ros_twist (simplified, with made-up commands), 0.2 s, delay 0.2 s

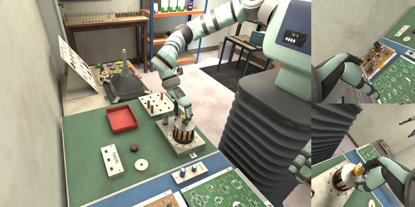R 406 -119 130, 0 0 -100, -16 99 0, 34, tips 12 18 104, 20 67 105, 5 62 105. L 398 245 316, 0 0 -100, -100 0 0, 81, tips 13 10 103, 18 -89 104, 3 -90 105. Base. Camera 715 300 562, -36 -72 -59, -90 43 2

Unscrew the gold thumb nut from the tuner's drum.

right_twist: {linear: {x: -0.063, y: 0.061, z: -0.003}, angular: {x: 0.00, y: 0.00, z: 0.00}}
right_gripper: {position: 0.031}
right_thumb: {thumb_x: 0.000, thumb_y: 0.000, thumb_z: 0.000}
right_index: {index_x: 0.002, index_y: -0.005, index_z: 0.000}
right_middle: {middle_x: 0.000, middle_y: 0.000, middle_z: 0.000}
left_twist: {linear: {x: -0.002, y: -0.001, z: 0.001}, angular: {x: 0.00, y: 0.00, z: 0.00}}
left_gripper: {position: 0.081}
left_thumb: {thumb_x: 0.000, thumb_y: 0.000, thumb_z: 0.000}
left_index: {index_x: 0.000, index_y: 0.000, index_z: 0.000}
left_middle: {middle_x: 0.000, middle_y: 0.000, middle_z: 0.000}
cmd_vel: {linear: {x: 0.000, y: 0.000}, angular: {z: 0.00}}
